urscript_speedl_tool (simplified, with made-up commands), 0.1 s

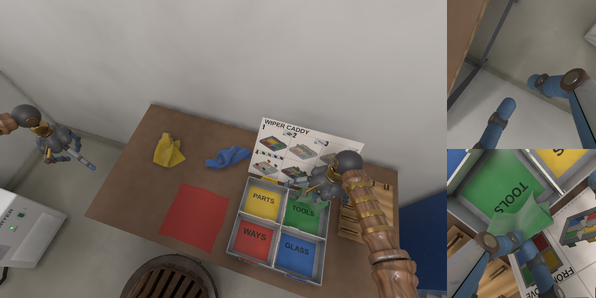R 375 928 303, 0 100 0, 31 0 95, 0, tips 0 -9 180, 116 0 177, 2 8 179, -116 0 177. L -682 951 491, 0 100 0, -53 -1 -85, 30, tips 0 25 179, 146 0 157, 0 -25 179, -146 0 157. Base. Camera 1090, 0 88 48, 100 0 0

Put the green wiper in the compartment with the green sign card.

right: speedl(in_tool([0.000, -0.032, 0.045, 0.00, 0.00, 0.00]), a=5)
right: rq_move(255)
right: set_thumb([0.000, 0.000, 0.000])
right: set_index([0.000, 0.000, 0.000])
right: set_middle([0.000, 0.000, 0.000])
right: set_ring([0.000, 0.000, 0.000])
left: speedl(in_tool([0.000, 0.000, 0.000, 0.00, 0.00, 0.00]), a=5)
left: rq_move(215)
left: set_thumb([0.000, 0.000, 0.000])
left: set_index([0.000, 0.000, 0.000])
left: set_middle([0.000, 0.000, 0.000])
left: set_ring([0.000, 0.000, 0.000])
set_base([0.000, 0.000, 0.00])
